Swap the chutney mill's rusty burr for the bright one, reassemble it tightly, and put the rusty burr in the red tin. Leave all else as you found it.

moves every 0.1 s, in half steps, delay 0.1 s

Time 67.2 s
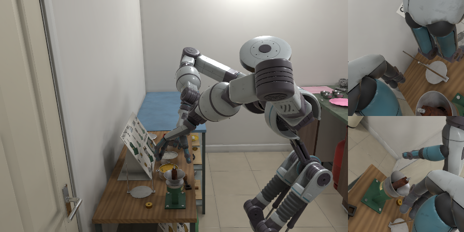C520 R503660605466594505485500401038t521529653i534587655m509587654e526573737 L497661563491595470596500472119t521514652i530370654m506370654e581555485

L500544503e474554482
L498570501e463554491
L498584501e459548499
L498582501e462548499
L501562502e472540499
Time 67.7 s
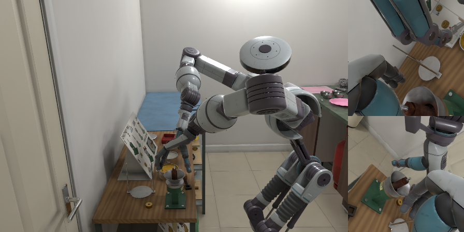C520 R503660605466594505485500401038t521529653i534587655m509587654e526573737 L497675564491595470596500472119t521514652i530370654m506370654e574565483

L503542500e482528499
L502522499e490514500
Le496506501
hold
hold
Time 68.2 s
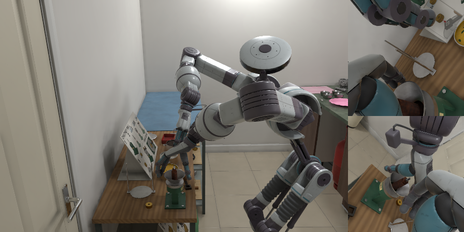C520 R503660605466594505485500401038t521529653i534587655m509587654e526573737 L497683564491595469596500472119t521514652i530370654m506370654e570571483

Lt500497501i500503501m500503500
L500500500t500494501i500507501m500507500
Lt500491501i500510501m500510500
Lt500489500i500510500m500511500
Lt500489500i500509500m500511500
Lt500496500i500501500m500500501
